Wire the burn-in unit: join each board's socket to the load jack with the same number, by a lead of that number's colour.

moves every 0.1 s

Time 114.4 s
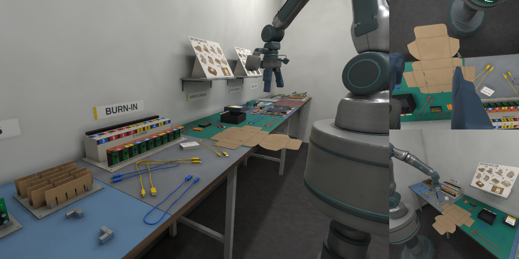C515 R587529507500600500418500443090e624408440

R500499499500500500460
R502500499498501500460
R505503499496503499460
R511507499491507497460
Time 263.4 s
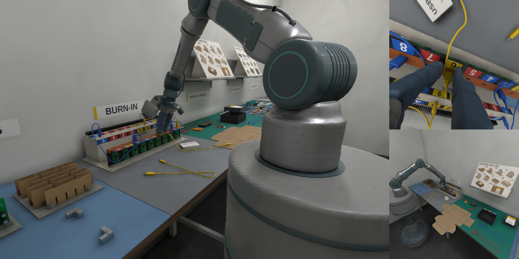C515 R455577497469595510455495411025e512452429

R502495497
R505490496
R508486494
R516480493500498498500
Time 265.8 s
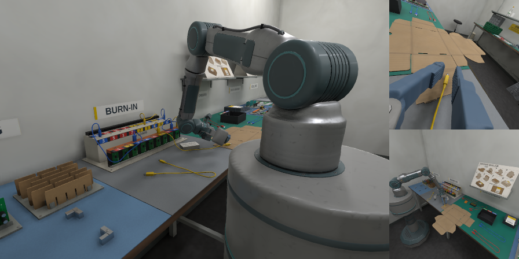C515 R543588507584539538544492410022e510480442

R501509500
R501503499
hold
hold
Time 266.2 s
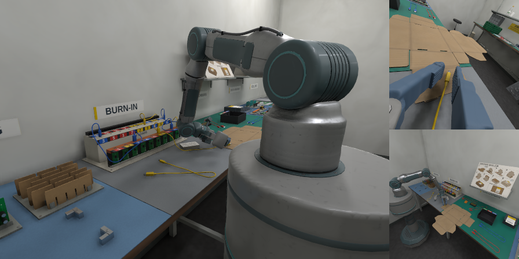C515 R543591507584539537543492410022e510482443

hold
R501500499
R502502500
R503503501499501500500
R502503501
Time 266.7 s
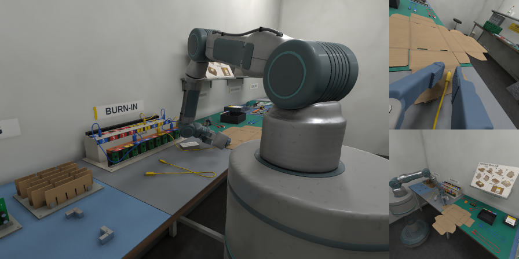C515 R544592508584539537543491410022e510483443

R501504499
R501504498
R501504499
R500504499
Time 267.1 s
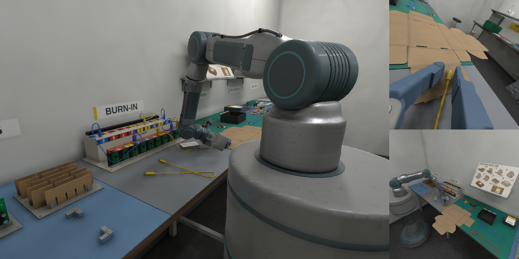C515 R544594508585539536543491410022e510486444

R500505499
R500498499
hold
hold
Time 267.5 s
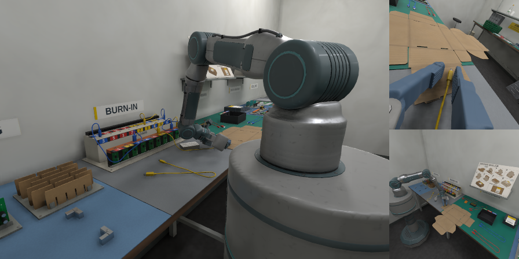C515 R544594508585539536543491410022e510486444

R501499498
hold
hold
R502498498
R503498498
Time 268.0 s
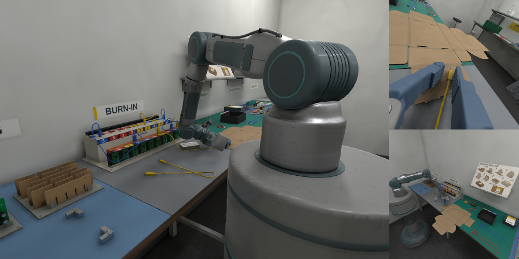C515 R544594508585539536543491410022e511485444

R502498499
R500498501
R500499501501499500478
R500499499
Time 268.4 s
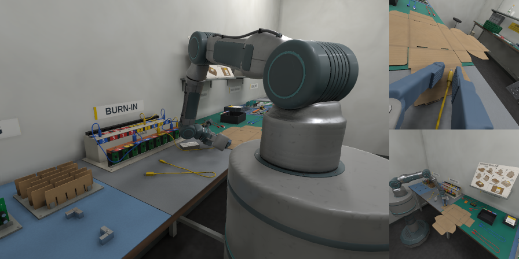C515 R544594509584539537543491410022e511486444

R500498498500500500500
hold
hold
hold
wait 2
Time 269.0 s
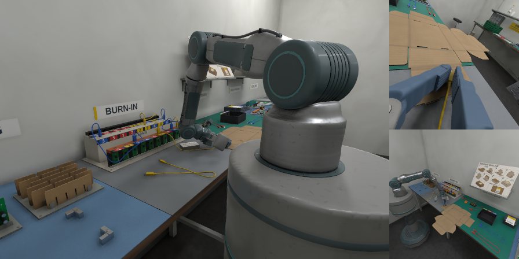C515 R544594508584539537543491410008e511485444

R501496499
R500491499
R498483498502502502500
R494476496503504506500
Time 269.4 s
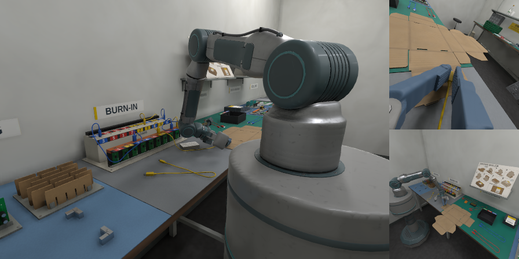C515 R544591508584539536543492410008e511482443

R488467493506508512500
R481460490510513518500
R471455487513518525500
R462454487516522531500
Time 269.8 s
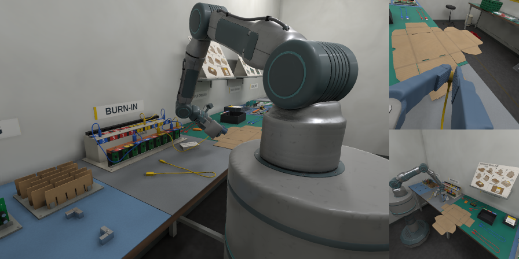C515 R536576505578555529526514404008e512463436

R454457490517524534500
R448462494516525535500
R440469500515524535500
R435474505514523535500
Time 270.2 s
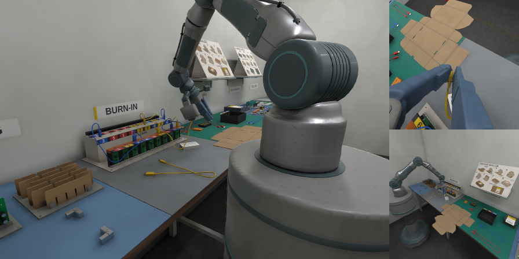C515 R515560502552582522479538410008e516444425

R432478508512522534500
R431479511510521533500
R431481514509520532500
R433484518508520531500
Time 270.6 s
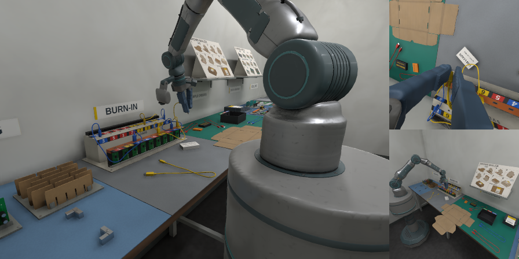C515 R486552507518595525437530429008e516440421

R438489525506519529500
R443494531505517526500
R450502535504514522500
R457509535504511518500
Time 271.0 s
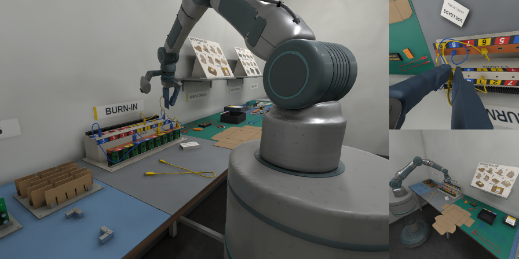C515 R462549519490595530414507450008e513447426

R466516529503507513500
R474520522503504509500
R482522514
R488521508
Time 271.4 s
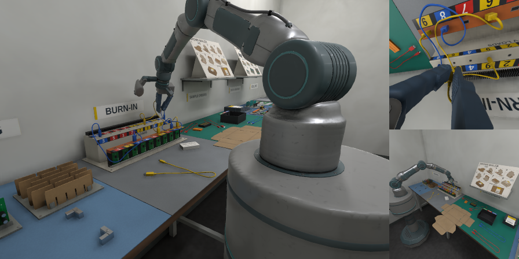C515 R450557529480592534410496456008e509460432

R493517504501500501500
R496512501
R498506500
R499502499
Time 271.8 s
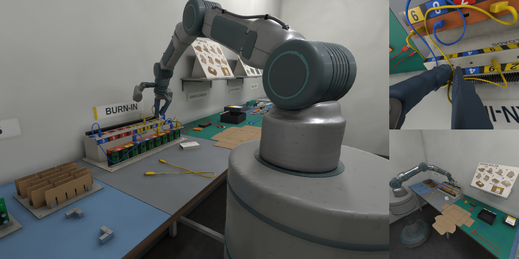C515 R448563531479592534410496456008e507465434

hold
hold
R501499498
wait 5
R501499498500501500500
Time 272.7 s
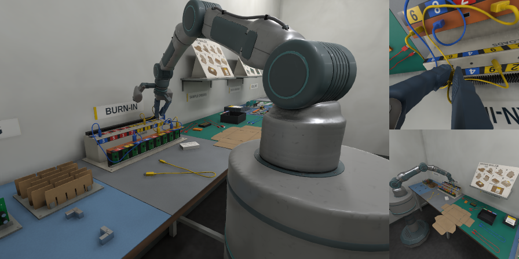C515 R448564531479592534410496456008e507465434

R501502497
R501504497
R501504497
R500503499
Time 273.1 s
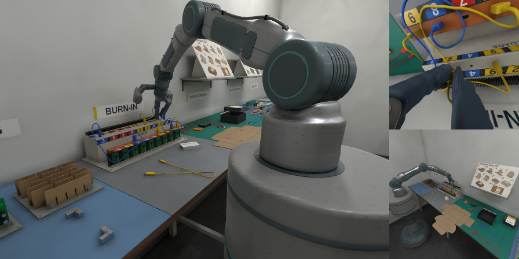C515 R448566530480592534410496457008e507466435

R499502501
R499503502
R500503500
R501504498
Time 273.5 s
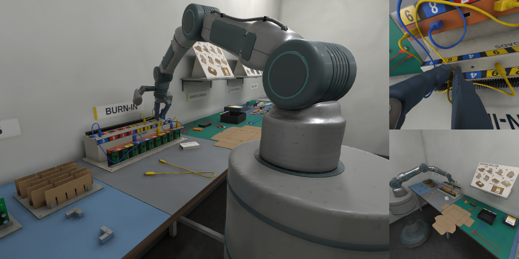C515 R448568531479592534410496457008e507468435

R501504497
R501505497
R501507498
R501508498
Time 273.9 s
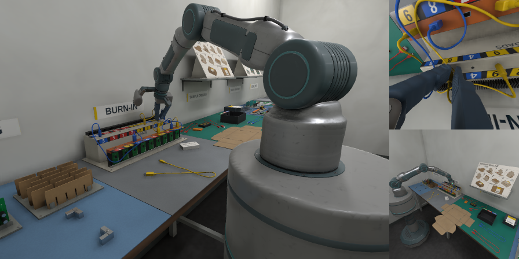C515 R448568531479591535410496457008e506468435

R501509497
R501510497
R501512497
R501513497497500499500
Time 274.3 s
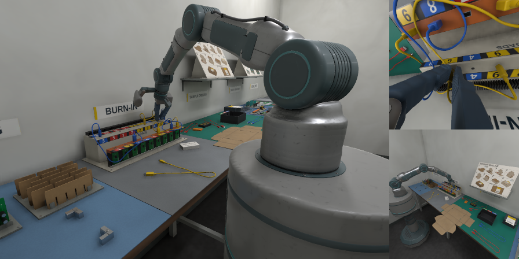C515 R448569531479591536410496457008e506468436

R502514496492500497500
R503511495487500494500
R503511495485501493500
R503510494486501493500
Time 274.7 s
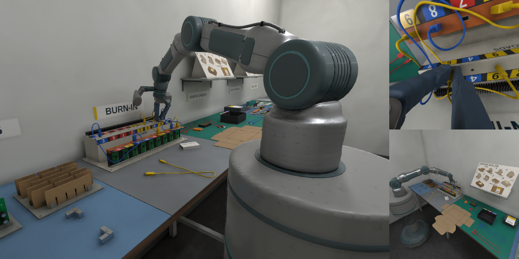C515 R448570531485596524409496458008e505478439

R503510495490500495500
hold
hold
hold
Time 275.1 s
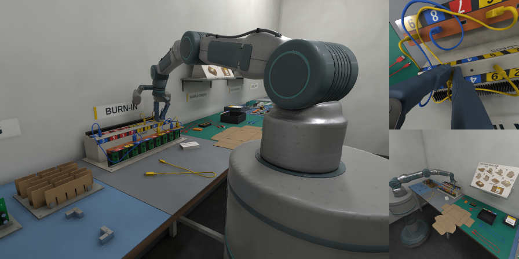C515 R448570530488598517409496458008e504486440

R502507497
R501505497498500500512
R501504497
hold
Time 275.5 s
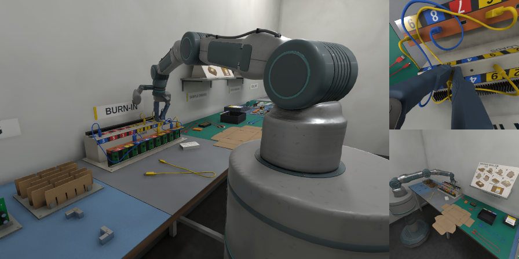C515 R448570530488598516409496458009e504487441

hold
hold
R502498498
R502495498
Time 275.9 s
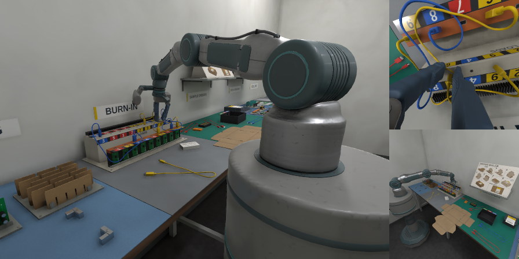C515 R448570530488598515409496458020e504487441

hold
R502495498
hold
hold
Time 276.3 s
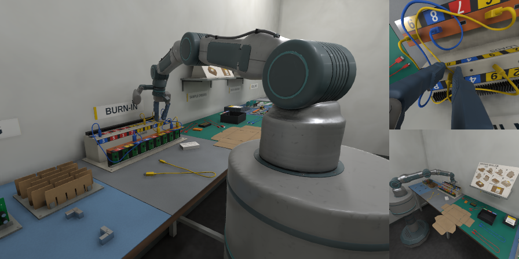C515 R448570530488598515409496458020e504487441

R501496497
R502494496
R503490493
R504485489499500500500
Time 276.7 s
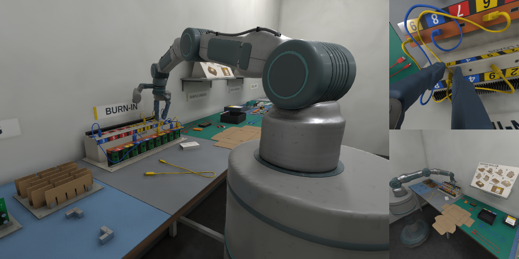C515 R449567529489598515409496458020e505483440

R506479481497501501500
R508476472494503503500
R513475461489505505500
R517477451484507508503
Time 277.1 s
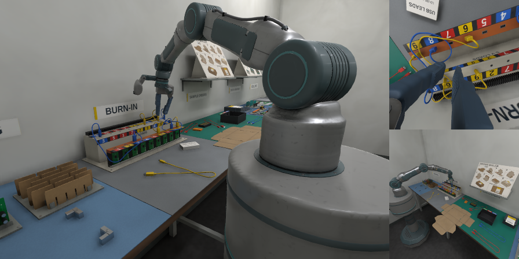C515 R453558516484599504408486464020e508467436

R520479442480510511500
R522481435477512513505
R522481432475515514500
R521482431474516515500
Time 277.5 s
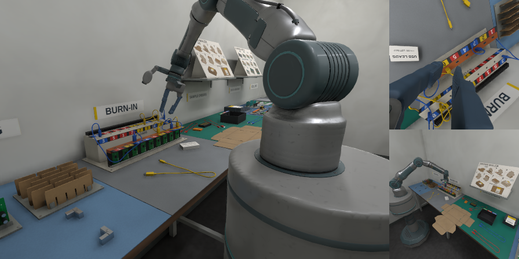C515 R462550490464591479408461490025e520447429

R519484432474518516500
R516488434473521516500
R509495438471524517500
R501504443469526517503
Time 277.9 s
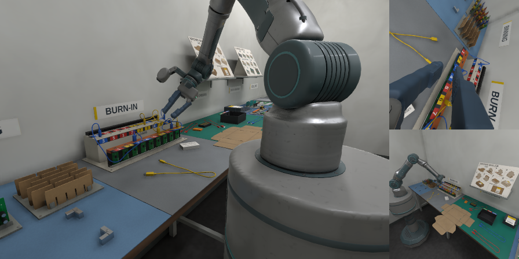C515 R467547464435567465425446537025e531436424

R493514448468529517503
R488522451467532515503
R485527454469533511500
R485530456472532507500
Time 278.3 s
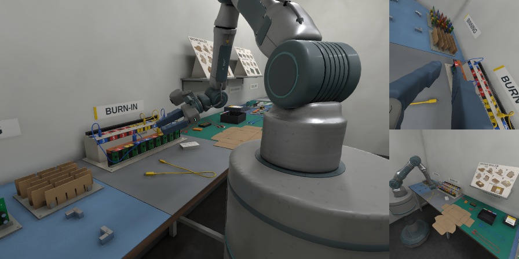C515 R462557444410538478464463585028e532442429

R486532461477527503500
R489534467482522499500
R491536475488515496500
R493537482492508496500
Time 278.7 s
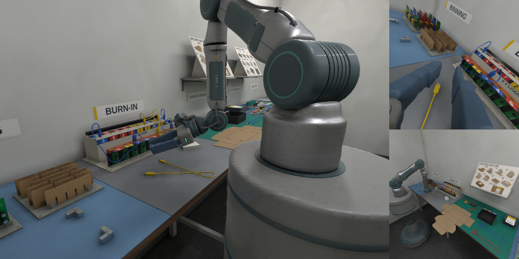C515 R458572432407536496490485598028e521453434

R494537491495503497500
R495535496497500498500
R496530497498499498500
R497524497
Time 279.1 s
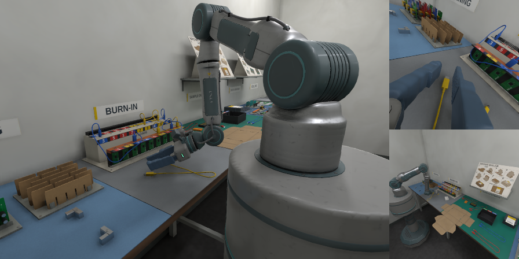C515 R455587431408538495491490599028e514466439

R498516498499500499500
R499510499
hold
R500501499
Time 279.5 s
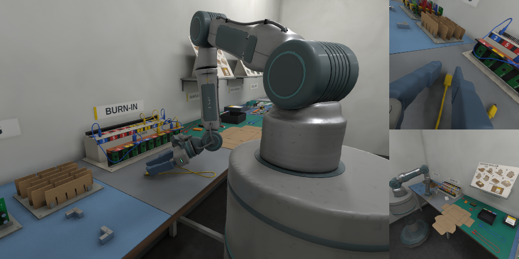C515 R455591431408539495491491599028e513471440

hold
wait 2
R501500500
R502502501500501500500
R503503502500502500500
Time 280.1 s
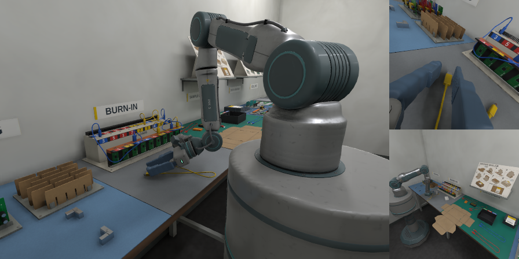C515 R455591431408539495491491599028e513472441

R502504501
R501504499
R500505499
R500505499
